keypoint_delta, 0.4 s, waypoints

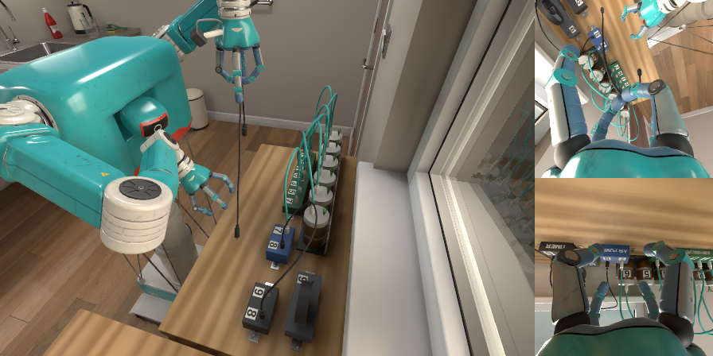R -153 536 522, 60 79 -12, 69 -43 58, 72, tips 0 -43 123, 43 0 123, 0 43 123, -43 0 123. L -64 221 565, 0 100 -2, -100 0 -2, 0, tips 0 6 111, 75 0 122, 0 -6 111, -76 0 122. Base. Camera 672, -2 66 75, 100 4 0

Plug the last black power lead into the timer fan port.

R500499500504499503498502497t500500500i500500500m500500500r500500500 L494486482500500500500500500t500493494i501500500m500512492r500500500 B500500500
